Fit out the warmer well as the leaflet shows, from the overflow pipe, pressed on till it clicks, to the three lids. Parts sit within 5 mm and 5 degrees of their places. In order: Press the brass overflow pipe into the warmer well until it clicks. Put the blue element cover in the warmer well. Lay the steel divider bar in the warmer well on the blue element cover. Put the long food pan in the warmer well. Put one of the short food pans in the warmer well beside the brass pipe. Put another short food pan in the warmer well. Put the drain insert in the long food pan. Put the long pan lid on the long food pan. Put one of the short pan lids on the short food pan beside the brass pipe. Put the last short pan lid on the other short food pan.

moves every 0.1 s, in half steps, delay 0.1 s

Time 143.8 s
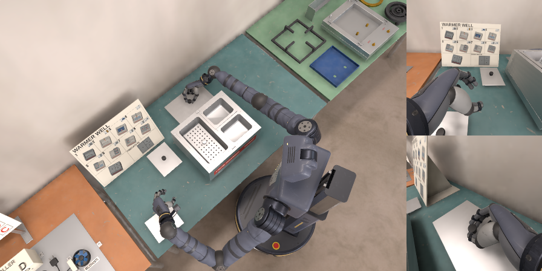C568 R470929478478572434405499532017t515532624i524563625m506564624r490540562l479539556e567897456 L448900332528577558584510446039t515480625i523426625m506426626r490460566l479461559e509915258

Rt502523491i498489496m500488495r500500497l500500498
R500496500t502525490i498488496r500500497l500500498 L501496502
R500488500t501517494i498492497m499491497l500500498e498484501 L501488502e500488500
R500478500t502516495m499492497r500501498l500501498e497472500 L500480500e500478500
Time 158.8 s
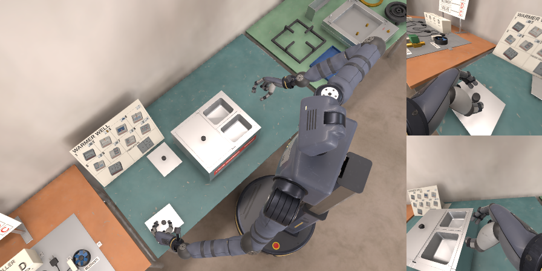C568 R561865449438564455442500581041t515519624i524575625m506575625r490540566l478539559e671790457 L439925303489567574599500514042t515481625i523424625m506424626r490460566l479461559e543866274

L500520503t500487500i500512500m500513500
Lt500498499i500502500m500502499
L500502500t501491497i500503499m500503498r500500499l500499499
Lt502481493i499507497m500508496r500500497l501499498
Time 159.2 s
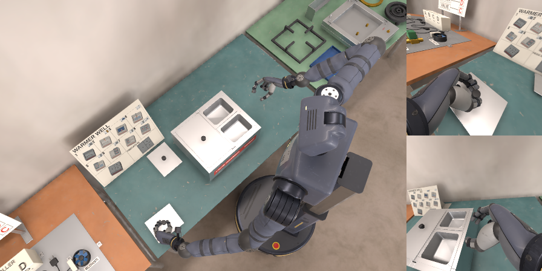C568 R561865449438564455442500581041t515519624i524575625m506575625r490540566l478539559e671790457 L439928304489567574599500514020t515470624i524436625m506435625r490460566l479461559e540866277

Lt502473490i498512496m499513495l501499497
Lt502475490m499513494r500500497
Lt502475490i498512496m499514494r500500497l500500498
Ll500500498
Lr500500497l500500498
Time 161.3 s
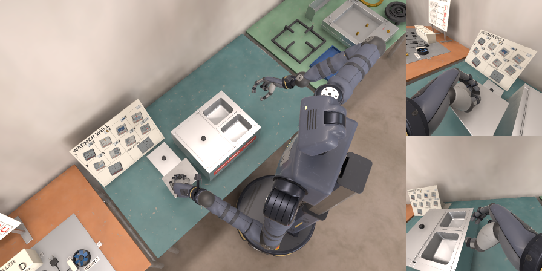C568 R561865449438564455442500581041t515519624i524575625m506575625r490540566l478539559e671790457 L466882356487568572598501517012t516465623i524442624m506435625r490458556l478458551e561869280

L551462592502500499500e478504520
L551464592t500478491m500519492r500499500e472502525
L551470592e465502530
L551474595e459500535
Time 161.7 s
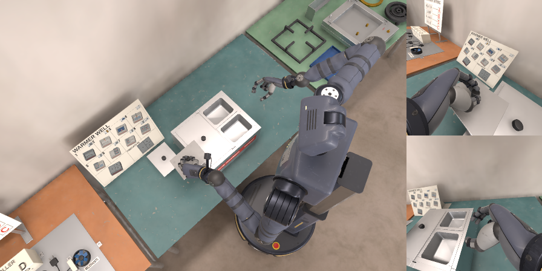C568 R561865449438564455442500581041t515519624i524575625m506575625r490540566l478539559e671790457 L477874376487567573598500518012t516465623i524442624m506435626r490457556l478458551e556870286

L552480597500500500500e456500541
L554484595e452496546
L554490595e449494551
L555494597502500499500e447490558
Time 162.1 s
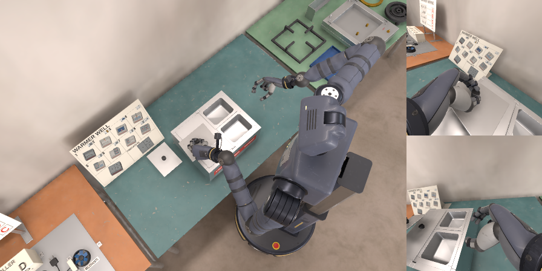C568 R561865449438564455442500581041t515519624i524575625m506575625r490540566l478539559e671790457 L488871397486567573598500518012t516465623i524442624m507435626r490457556l478458551e546869296

L555502597e449484564
L554508595500498500500e473486575
L553514594e504490582
L554518595e503484583
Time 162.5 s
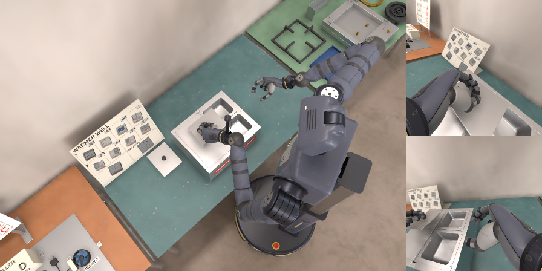C568 R561865449438564455442500581041t515519624i524575625m506575625r490540566l478539559e671790457 L499873417485567573598500520012t516465623i524442624m507435626r490457556l478458551e540867311

L554524593e480474578
L550532588i498505498m499520490e466466576
L538530569e472466564
L525522547e479472548
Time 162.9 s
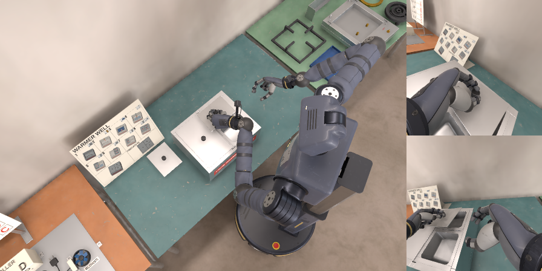C568 R561865449438564455442500581041t515519624i524575625m506575625r490540566l478539559e671790457 L510879436485567573598501520012t516466623i523442624m507435626r490457556l478458551e536861327

L516514526e484482528
L509506511e486488514
Le489494506
hold
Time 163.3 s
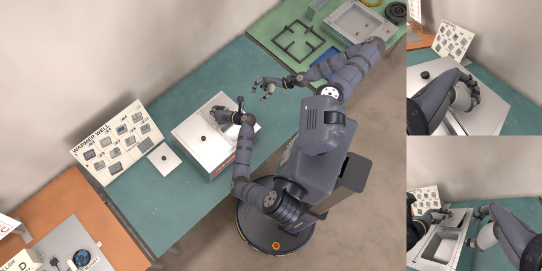C568 R561865449438564455442500581041t515519624i524575625m506575625r490540566l478539559e670790457 L512881440485567573598500519012t515466623i523442624m508435626r490457556l478458551e533858331

hold
L499498498500498500500
hold
hold
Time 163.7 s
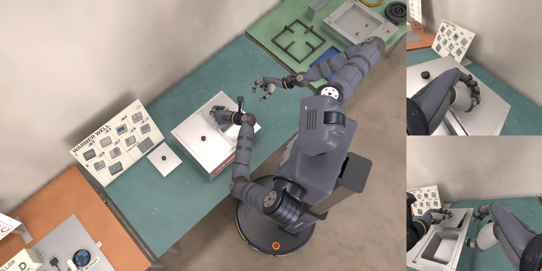C568 R561865449438564455442500581041t515519624i524575625m506575625r490540566l478539559e671790457 L512881440485567573598500520012t515466623i523442624m508435626r490457556l478458551e533858331

Le487494503
Le473486504
Le467480506
L500502500499498506500e473480511
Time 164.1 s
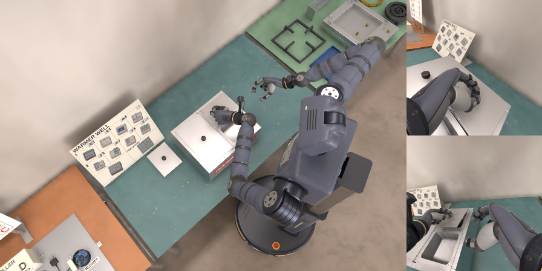C568 R561865449438564455442500581041t515519624i524575625m506575625r490540566l478539559e671790457 L512881440485567573598500520012t515466623i523442624m508435626r490457556l478458551e528855332

L504508502498494514500e486480521
L505510503499490521500e504486527
L505512503500486526500e514488533
L506516501499490521500e513490528
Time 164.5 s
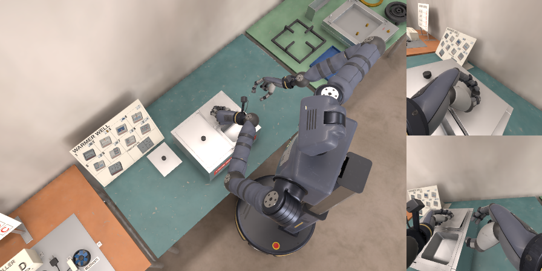C568 R561865449438564455442500581041t515519624i524575625m506575625r490540566l478539559e670790457 L512883440470564571595514527012t515466623i523442624m508435626r490457556l478458551e528852337

L503516500t501478492i499504499m498521490e504492517
L499514498500498503500e499494508
L499510498
hold
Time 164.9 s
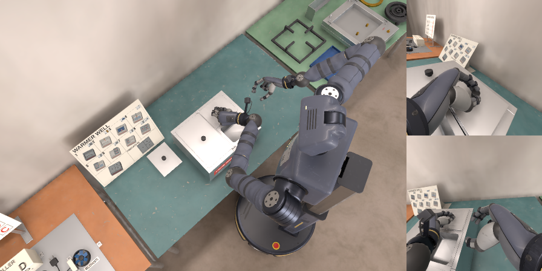C568 R561865449438564455442500581041t515519624i524575625m506575625r490540566l478539559e670790457 L512886440465563570594519529012t515466624i523443624m508435625r490457556l478458551e529851339

hold
L502500499
hold
Li499503499m497520490
Lt501489497i500501500m498510496
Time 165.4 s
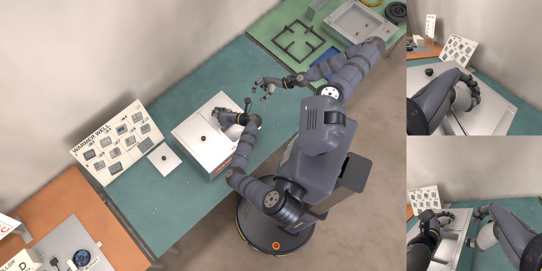C568 R561865449438564455442500581041t515519624i524575625m506575625r490540566l478539559e670790457 L512886440466563570594519529012t515466624i523443624m508435626r490457556l478458551e529851339

Lt500501500i500499500m501500500
Lt500502500i500498500m501498500
Lt500503500i500497500m501497500
Lt500503499i500496500m500497499
Lt500509500i500489501m499492500r500502502l500501501
Lt500512500i501483501m499492500r500503504l500501503
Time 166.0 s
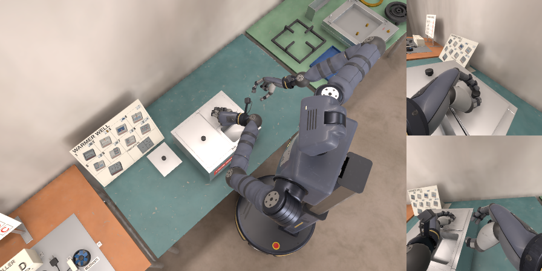C568 R561865449438564455442500581041t515519624i524575625m506575625r490540566l478539559e671790457 L512886440465563570594519529019t515470624i524440624m509432626r490457556l478458551e529851339

Li500483501m498495500r500503504l500501503
Li500493501r500501506l501501506
Li499500500
Li500503500l500500503
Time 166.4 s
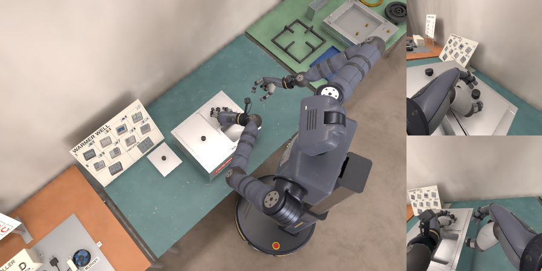C568 R561865449438564455442500581041t515519624i524575625m506575625r490540566l478539559e671790457 L512886440465563569594519529043t515481624i524422626m507424625r490460562l479460556e529851339

Lr500500502l500500502
Lr500500502
hold
hold
L500480500t500502501i500498500m500498500
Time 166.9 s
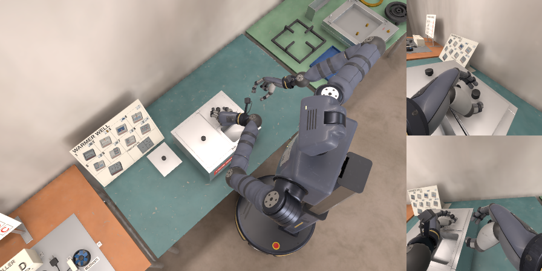C568 R561865449438564455442500581041t515519624i524575625m506575625r490540566l478539559e671790457 L512886440465563570594519529042t515482624i524425625m507424625r490460566l479460559e529851339

L495460497
L474448480500500497500
L449448459499502496500e439492457
L430454446498504494500e429488441
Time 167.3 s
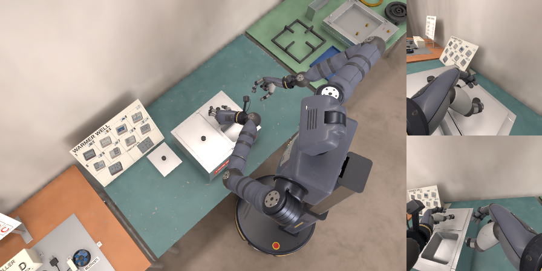C568 R561865449438564455442500581041t515519624i524575625m506575625r490540566l478539559e671790457 L507877436467564570594517529046t515484625i524423625m507423625r490460566l479460559e521850334

L420464439498502494500e432488432
L417474436498502494500e438486427
L416482437499502496500e443484423
L416492437499504496500e452484421
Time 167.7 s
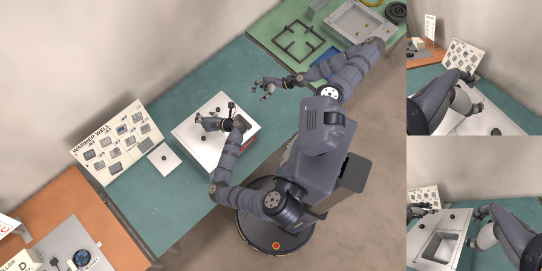C568 R561865449438564455441500581041t515519624i524575625m506575625r490540566l478539559e671790457 L490871423471566569595514527046t515484625i524423625m507422625r490460566l479460559e508847319

L414502435498504494500e459482420
L413510437499502493500e464480424
L413516437499502493500e469480427
L417526439498502494500e476482432
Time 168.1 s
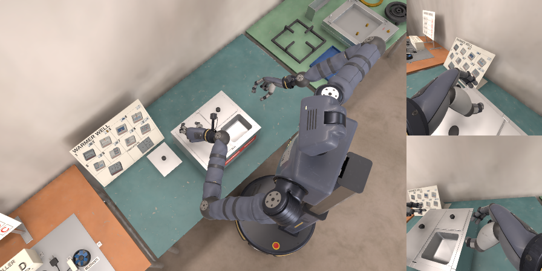C568 R561865449438564455441500581041t515519624i524575625m506575625r490540566l478539559e671790457 L472873409476568569597509524046t515484625i524423625m507422625r490460566l479460559e500843302

L418532440498502494500e483482437
L421542443498502494500e489484445
L423550446499502496500e492486455
L427560451499502496500
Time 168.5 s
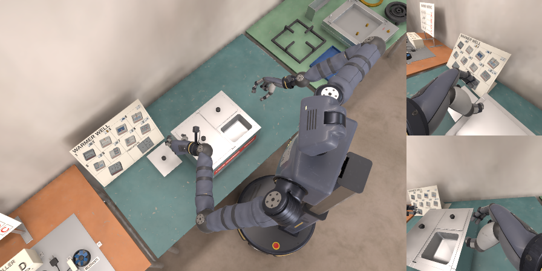C568 R561865449438564455442500581041t515519624i524575625m506575625r490540566l478539559e671790457 L455881397480570569597506522046t515484625i524423625m507422625r490460566l479460559e497839291

L432570454498502494500
L440580461498502494500
L448586467499502496500e509512505
L460590476500502497500e511516520
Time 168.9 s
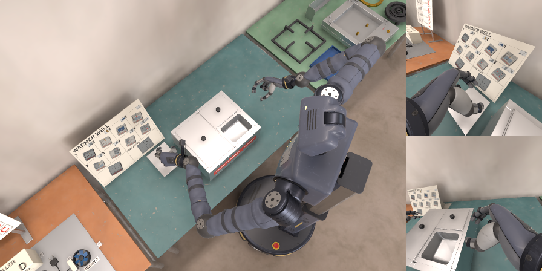C568 R561865449438564455442500581041t515519624i524575625m506575625r490540566l478539559e671790457 L443896389484571568598502521046t515484625i524423625m507422625r490460566l479460559e498840288

L468590482499502498500
L480574488497500497500
L489552493499500498500
L496526498
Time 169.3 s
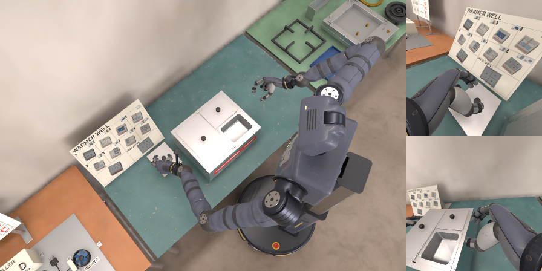C568 R561865449438564455442500581041t515519624i524575625m506575625r490540566l478539559e671790457 L437914386486572568598500520046t515484625i524423625m507422625r490460566l479460559e502845294

hold
hold
hold
L498516507
L496534514
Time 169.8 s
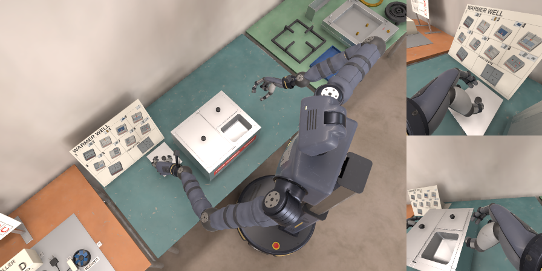C568 R561865449438564455441500581041t515519624i524575625m506575625r490540566l478539559e671790457 L437915386486572568598501520046t515484625i524423625m507422625r490460566l479460559e502845295

L497550518
L495554517499498498500t500494500i500504500m500505500
L497546513t500486500i500512500m500512500
L499532506i500512500m500512500
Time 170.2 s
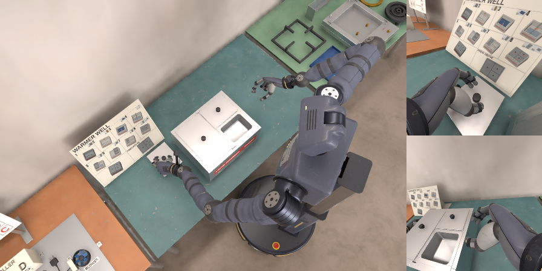C568 R561865449438564455442500581041t515519624i524575625m506575625r490540566l478539559e671790457 L435925389486572568598500520040t515481625i524425625m507425626r490460566l479460559e508849309

L501518502t500487500i500512500m500513500
Lt500496499i500502500m500502499
Lt501488496i499504498m499505497r500500498l500500499
Lt502477491i498508496m499509495r500500497l500500497
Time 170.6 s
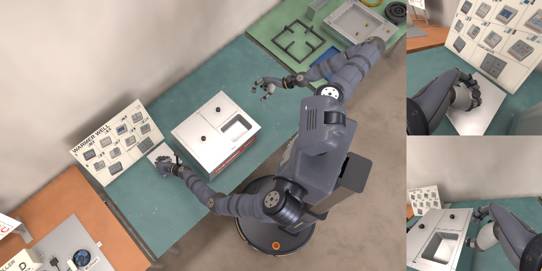C568 R561865449438564455442500581041t515519624i524575625m506575625r490540566l478539559e671790457 L436929390486572568598500520020t515471625i524436626m507435626r490460566l479460559e509850312

Lt503474489i498512495m499513494l501500497
Li498512496r500500497
Lm499514494r500500497l501499498
Lm500514495l500500498
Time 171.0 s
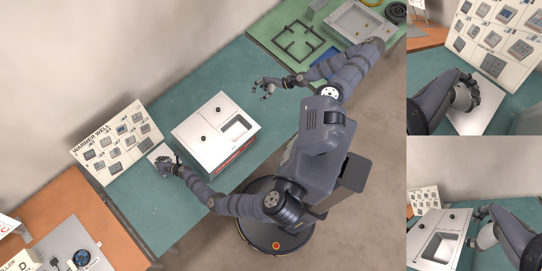C568 R561865449438564455441500581041t515519624i524575625m506575625r490540566l478539559e671790457 L436929390486573567598500520016t515468623i523437624m506436624r490460562l479460556e509850312

L500496500r500500497l500500498
L499478498l500500498e484490477
L497456500r500499497l500499498e469482455
L493428495500506500500e456470436
